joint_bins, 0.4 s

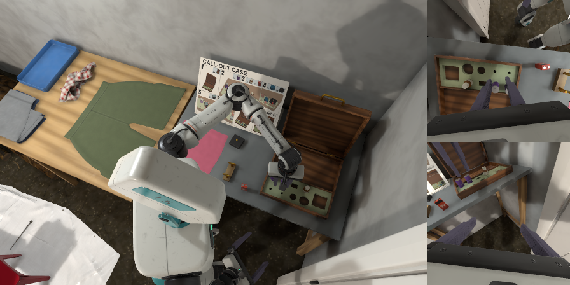R joints -34 40 -31 137 -4 -33 43, 300 -82 810, 65 51 -56, 36 -86 -37, 128. L joints 90 38 -96 105 88 -83 -40, 446 152 907, 1 -1 -100, -96 28 -1, 38. Torso joints 376. Base. Camera 208 -227 2114, -1 46 -89, 99 -13 -8

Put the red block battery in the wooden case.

128 128 128 127 128 128 128 255 130 160 122 200 118 128 167 77 129 128 128 128
